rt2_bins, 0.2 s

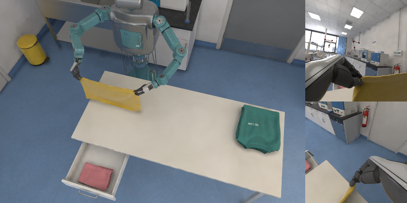R 664 -228 1112, 37 50 -78, 29 -86 -42, 0, tips 1 59 118, 19 31 117, 11 59 128. L 658 225 1105, 24 -84 -50, -91 0 -42, 0, tips 13 -39 125, 22 -49 125, 3 -50 126. Base. Camera 1607 699 2678, -49 -18 -85, -30 95 -3

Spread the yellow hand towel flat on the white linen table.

0 120 128 126 128 128 128 255 128 128 128 128 128 128 128 128 128 120 128 126 128 128 128 255 128 128 128 128 128 128 128 128 128 128 128 128
